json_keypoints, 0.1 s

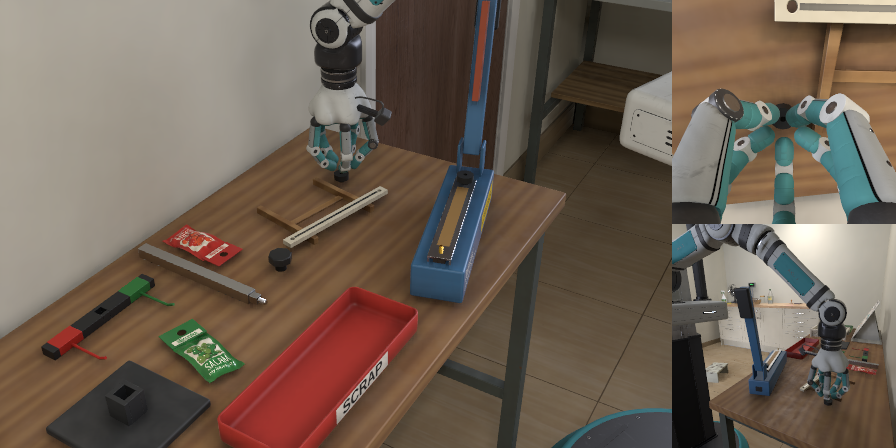R 643 287 39, 0 0 -100, 73 68 -1, 21, tips 0 -20 144, 16 -5 143, 11 15 143, -10 14 143, -16 -5 143. Base. Camera -346 1079 731, 66 -52 -54, -63 -78 -3
{"arm": {"points": [643.9, 287.6, 159.1, 628.3, 273.0, 39.2, 658.6, 301.3, 39.0], "thumb": [0.0, -20.3, 143.7], "index": [16.3, -5.3, 142.8], "middle": [10.5, 14.8, 142.7], "ring": [-10.3, 14.5, 142.8], "little": [-16.3, -5.1, 142.7]}, "base": [0.0, 0.0, 0.000]}

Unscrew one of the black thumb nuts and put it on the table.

{"arm": {"points": [644.8, 286.4, 152.8, 621.1, 272.3, 32.7, 669.2, 300.1, 32.8], "thumb": [0.0, -25.9, 146.7], "index": [24.6, -7.7, 146.3], "middle": [15.0, 21.5, 147.0], "ring": [-14.8, 20.9, 146.3], "little": [-24.8, -8.3, 146.8]}}
